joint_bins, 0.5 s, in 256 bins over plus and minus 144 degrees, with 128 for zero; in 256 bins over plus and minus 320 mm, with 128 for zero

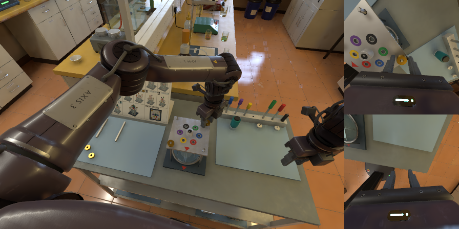R joints 119 59 -124 115 -76 9 122, 431 -280 271, 0 0 -100, 36 -93 0, 34. L joints 92 -1 -111 57 -73 14 23, 564 -4 194, 0 0 -100, 81 -59 0, 37. Torso joints 828. Base. Camera 130 20 753, 60 19 -78, 29 -96 0

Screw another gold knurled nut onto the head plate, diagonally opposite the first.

128 128 128 128 128 128 128 80 128 128 128 129 128 128 184 0 128 128 128 128
